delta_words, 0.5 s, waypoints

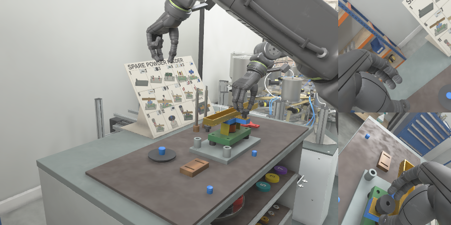R 242 247 873, -3 100 -2, -82 -4 -57, 31, tips 12 17 104, 20 61 106, 6 61 106, -8 34 54, -18 33 49. L -11 76 747, 0 100 0, 75 0 -66, 25, tips 13 -21 105, 20 -58 105, 5 -58 105, -8 -34 56, -18 -33 50. Base. Camera 397, 0 29 96, 100 0 0

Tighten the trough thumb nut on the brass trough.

R left 3 down 1 near 4 tipnear 2 ccw 63 tipleft 1t500500500i500500500m500500500r500500501l500500501 L right 0 open 1t500501500i501500501m500500500r500500500l500500500 B500500500
